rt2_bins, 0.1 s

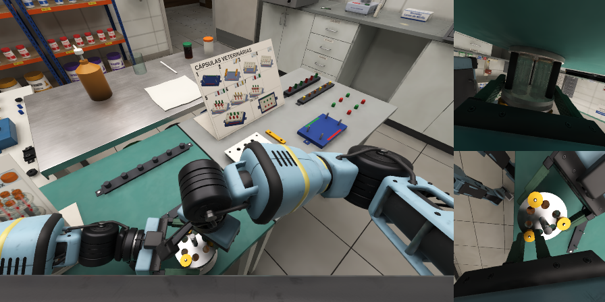R 276 34 101, 0 0 -100, 52 85 0, 21. L 272 75 61, 4 -97 -26, 100 4 1, 94. Base. Head 0 47. Camera 121 0 561, 68 0 -73, 0 -100 0

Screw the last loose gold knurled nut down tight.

0 129 128 128 128 129 92 255 128 128 128 128 128 128 60 128 128 128 128 128
